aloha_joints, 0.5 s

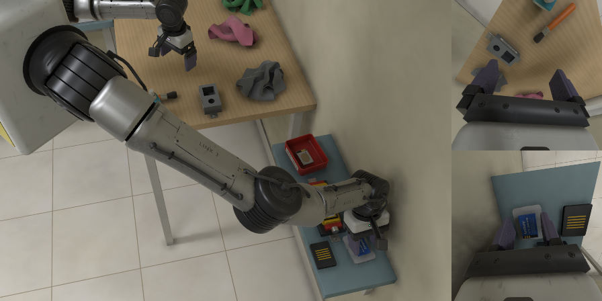R joints 25 55 -44 50 51 -68 -63, 392 -676 49, -18 -29 -94, -85 53 0, 48. L joints 45 18 -65 94 48 -98 63, 477 47 187, 0 0 -100, 0 100 0, 94. Torso joints 545. Base. Camera -227 -784 1133, 45 41 -79, 66 -75 -2
[0.784, 0.320, -1.133, 1.638, 0.836, -1.714, 1.093, 1.00, 0.444, 0.953, -0.771, 0.868, 0.898, -1.186, -1.104, 0.51, 0.545, 0.000, 0.000, 0.000]

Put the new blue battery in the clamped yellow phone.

[0.784, 0.320, -1.133, 1.638, 0.836, -1.714, 1.093, 1.00, 0.464, 0.908, -0.777, 0.784, 0.885, -1.152, -1.135, 0.29, 0.545, 0.000, 0.000, 0.000]
